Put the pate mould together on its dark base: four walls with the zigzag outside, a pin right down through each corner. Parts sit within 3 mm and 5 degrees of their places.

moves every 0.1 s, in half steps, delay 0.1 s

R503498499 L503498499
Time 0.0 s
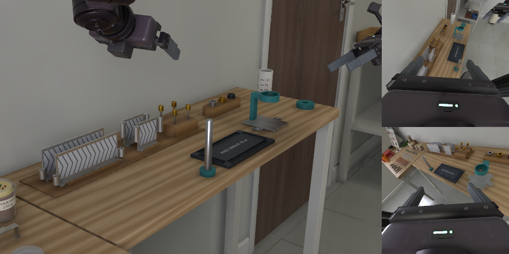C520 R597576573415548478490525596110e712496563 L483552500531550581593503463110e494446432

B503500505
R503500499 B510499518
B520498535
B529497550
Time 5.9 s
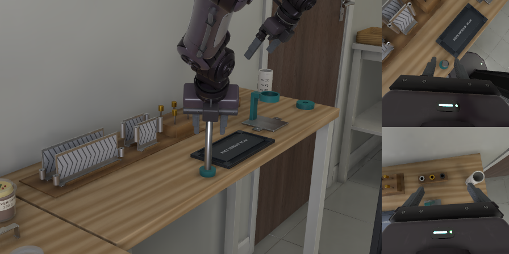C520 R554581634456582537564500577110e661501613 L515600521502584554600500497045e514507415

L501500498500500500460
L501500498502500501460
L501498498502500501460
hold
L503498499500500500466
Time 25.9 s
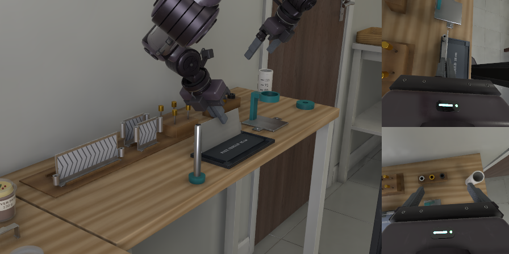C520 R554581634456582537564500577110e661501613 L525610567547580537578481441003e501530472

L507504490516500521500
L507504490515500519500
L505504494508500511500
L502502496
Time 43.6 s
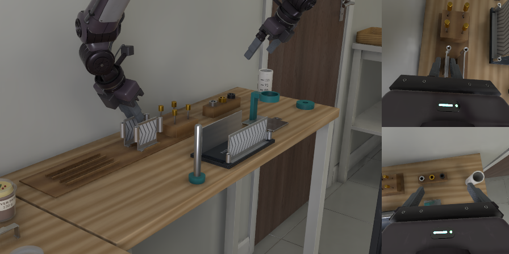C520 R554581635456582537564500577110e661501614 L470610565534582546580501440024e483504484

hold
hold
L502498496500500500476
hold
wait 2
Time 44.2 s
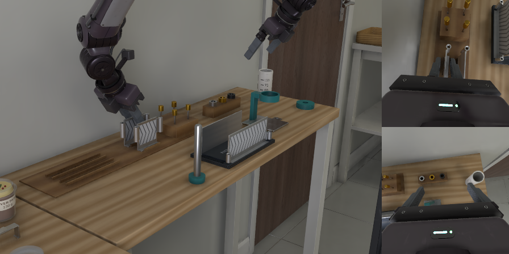C520 R554581634456582537564500577110e661501614 L470612565534582546580501440024e483505485

hold
hold
hold
hold
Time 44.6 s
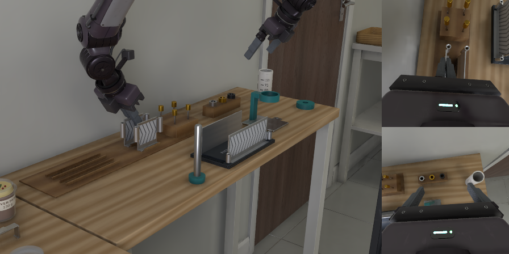C520 R554581634456582537564500577110e661501614 L470612565534582546580500440002e483505485

L501474498
L501446498
L505422498500496500500
L516412499500492500500
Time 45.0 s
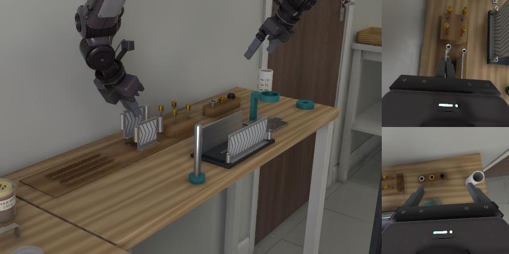C520 R554581635456582537564500577110e661501614 L470604565534582546580501440002e481502482

L534424504500482500500
L551446510502470501500
L561470513501464503500
L563488514501464503500
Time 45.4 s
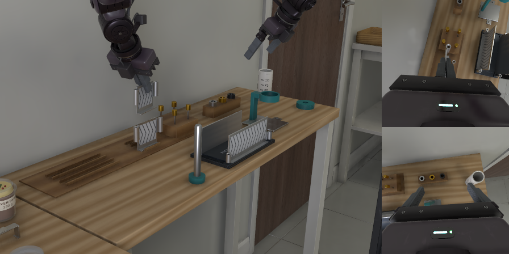C520 R554581634456582537564500577110e661501614 L479590567524582552589502455002e478496468

L563498514502464501500
L561500513502464501500
L562498511501464503500
L561498508501462503500
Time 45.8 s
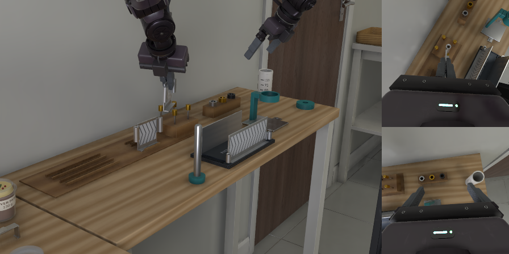C520 R554581634456582537564500577110e661501614 L492589570508582557598503482002e480500462

L561500508501462503500
L560500510499464502500
L560498510499464502500
L561498508499464502500
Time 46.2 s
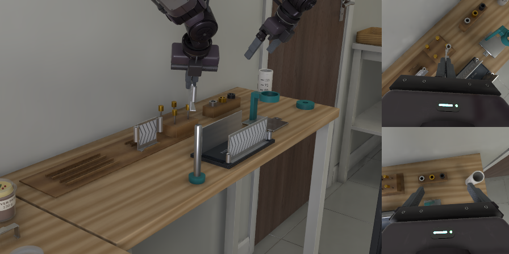C520 R554581634456582537564500577110e661501614 L506589573490582556599505511002e483507465

L562500506498464504500
L561500508498462504500
L562498506499462502500
L560498505499464502500
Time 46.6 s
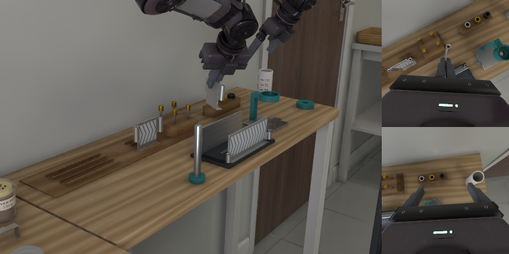C520 R554581635456582537564500577110e661501614 L519589575473583550592507538002e489517473

L560498505499464502500
L561500504498464504500
L561500504499464502500
L558500505499464502500
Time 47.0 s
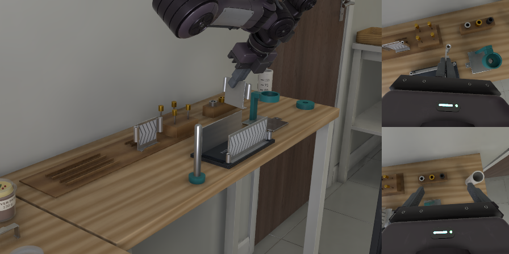C520 R554581635456582537564500577110e661501613 L533589577460583539578508562002e501528483

L552502504499468502500
L544504502499476502500
L528506498500484500500
L517508497500490500500
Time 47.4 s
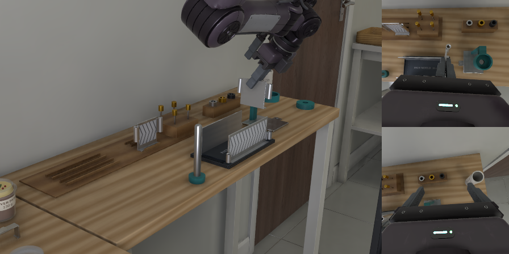C520 R554581635456582537564500577110e661501613 L544590578451582529562510578002e513534493

L506506496
L504504497
hold
hold
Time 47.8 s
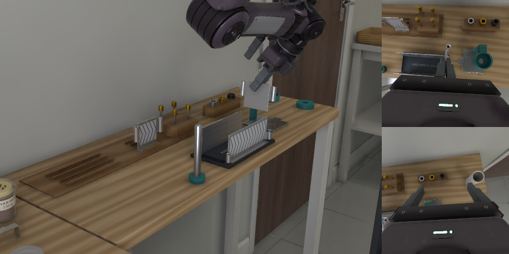C520 R554581634456582537564500577110e661501613 L545592578450582527560510579002e516534495

hold
L501518498496500500500
L501540498493500501500
L501550498492500503500
L501550498492500503500
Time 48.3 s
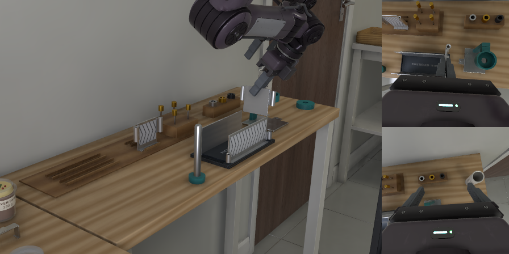C520 R554581634456582537564500577110e661501613 L545597578450583525560513579002e517535496

L504544497492502503500
L502536496493502501500
L502526496
L500518496
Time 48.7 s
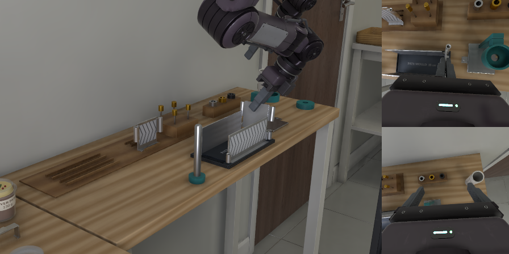C520 R554581635456582537564500577110e661501613 L545607579448583520560519578002e521535499

L500510496
L499508497
L498504499
L498500499
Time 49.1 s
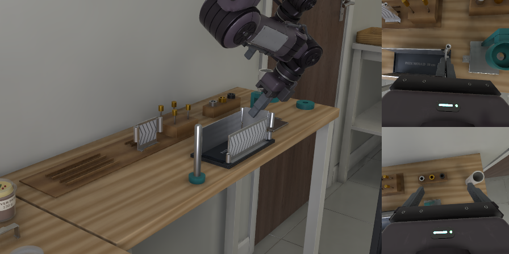C520 R554581634456582537564500577110e661501613 L545610578449584519560519578002e522535500

L497500501
L497500501501500503500
L501500498504500506500
L502500496506500510500
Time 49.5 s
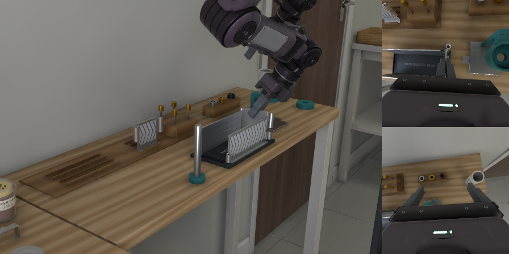C520 R554581634456582537564500577110e661501613 L545610579448583520560519578002e522535500

L502500496505500507500
L503500499
L504498500
L503498499501500498500
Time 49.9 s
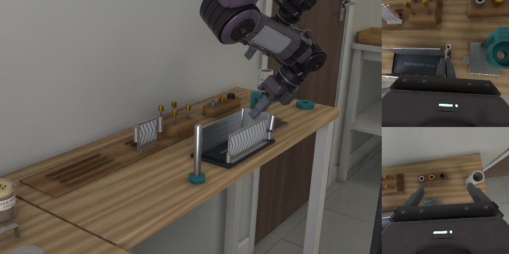C520 R554581635456582537564500577110e661501613 L546611579444580522559520578002e522534502

L500500496509500491500
L497502492516500486500
L495504488521500484500
L495506488519500485500
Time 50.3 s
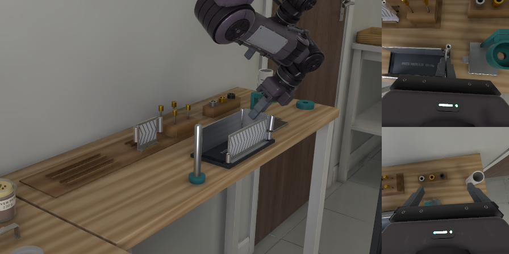C520 R554581634456582537564500577110e661501613 L545611578449582527560512579002e518533500

L497504492512500490500
hold
hold
hold
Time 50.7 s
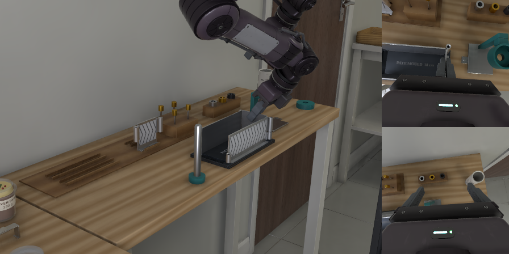C520 R554581634456582537564500577110e661501613 L544612577454582535560500580002e512531497

L501498498500500500500
hold
hold
hold
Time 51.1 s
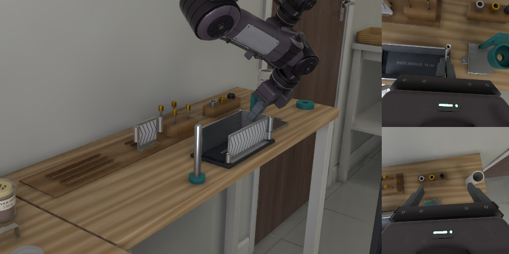C520 R554581635456582537564500577110e661501613 L544612577454582534560500580002e512531497

L501500498502500501522
hold
hold
hold
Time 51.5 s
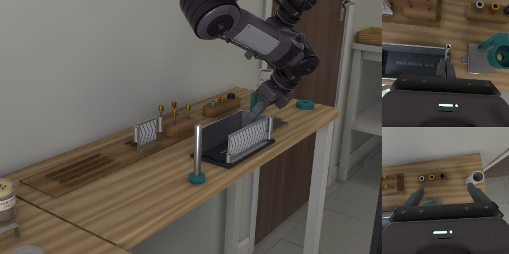C520 R554581634456582537564500577110e661501613 L544612577454582535560500580002e512531498

L499498497501500498500
hold
hold
hold
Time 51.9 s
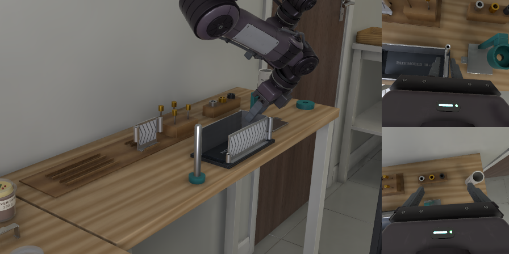C520 R554581635456582537564500577110e661501613 L544612577455582535560500580024e512531497

hold
L501500498
hold
R500498496500500500460 L501498498
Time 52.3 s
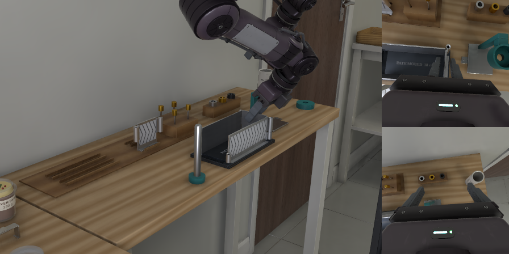C520 R554581634456582537564500577110e661501613 L544612577454582535560500580024e512531497

R488500485500494500460 L500480496
R471504470500484500460 L498458495
R456508453500474500500 L486440488
R444510443500468500460 L473426478498500499500
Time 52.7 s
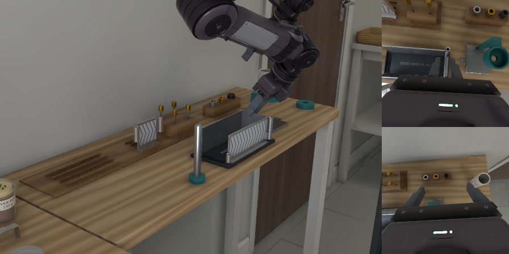C520 R550582630453582533557500582099e659504613 L544606576455582535561500580024e511531496

R437510437500464500460 L454434461
R437512435500464500460 L437454448499498502500
R437512433502464501460 L427472441
R437512433500462500471 L424482437502498501500
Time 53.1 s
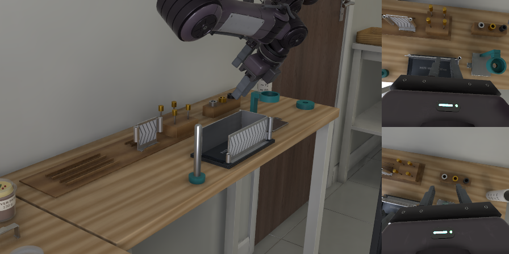C520 R536585617446582519533500594046e652514611 L532593568454582534560500580024e503529483

R438512436499462502500 L424486437
R438512436499464502500e443540489 L423488439500498500500
R439512434500464500500e437540486 L423488439
R439510434500462500500 L422488436
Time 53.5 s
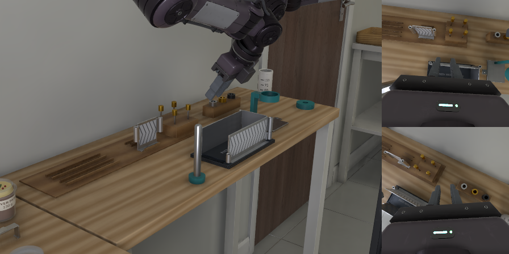C520 R522588603442582503505500600024e641523609 L515590554454582534559500581024e492521467

R441512435500462500500 L422490436499498502500
R441512435500464500500 L424490437e485448428
R440512436500464500500 L424488437500498500500
R441510435499464502500 L424486437
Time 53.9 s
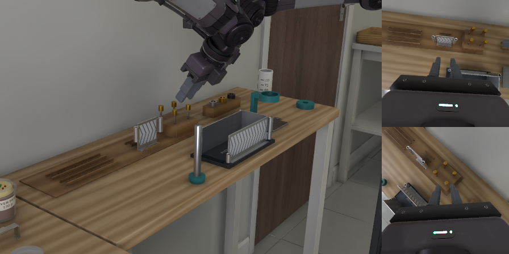C520 R508591588444582487477500597024e625529607 L498588540454582533558500581024e487509451

R443512436499464502500 L426488438
R444512438500462500500 L426488438500498500500
R444510438500462500500e406500477 L425488440
R444512438500464500500 L425488440
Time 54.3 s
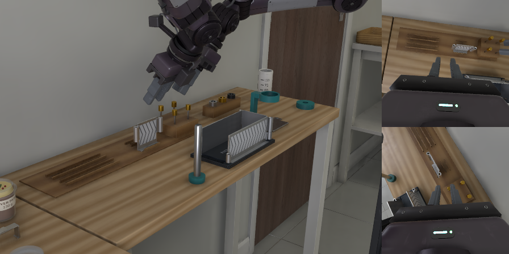C520 R494594574450582471450500586024e607531605 L481585527453582533557500582024e487496435

R446514437500464500500 L427488441499498502500
R447512440500464500500 L431488445
R454512448499468502500 L448490456
R462514456499474502500e417464469 L462492468
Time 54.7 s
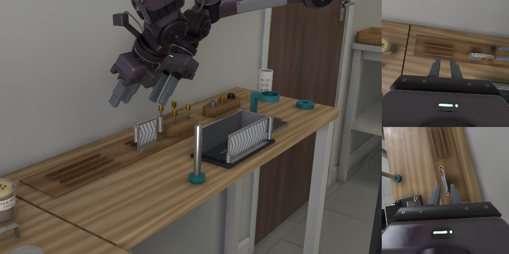C520 R482598560460581458428500569024e586528599 L464583514453582532557500582024e492486424

R478518473500484500500e437468478 L481494484
R488516487500492500500e457476483 L496496496
R497512496500496500500e474484489
R503504499e485490495
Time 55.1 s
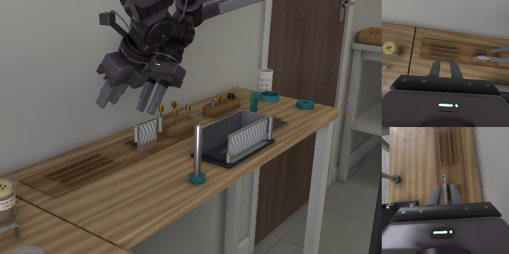C520 R476602555465581453420500560024e573522594 L460582511453582532557500582024e493483421

R504502500e492494498
hold
hold
hold
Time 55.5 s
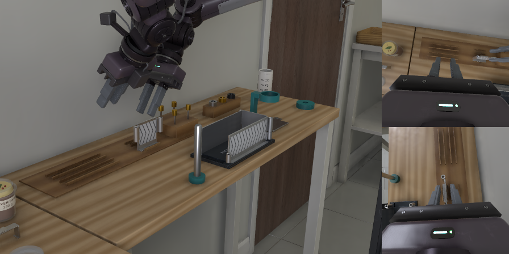C520 R476602555465581454420500560024e571521594 L460582511453582532557500582024e493483421

hold
hold
hold
R505496503 L505498503
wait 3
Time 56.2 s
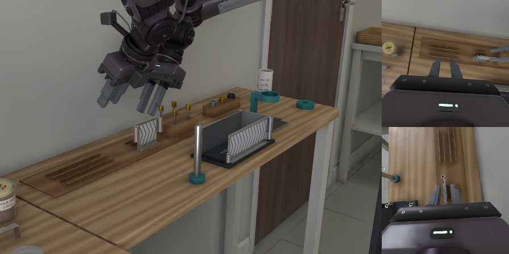C520 R477602555465581454420500560024e572521594 L460582511453582532557500582024e493484422

R503512495
R499526493
R500528496
R501522498501500503500e484492487
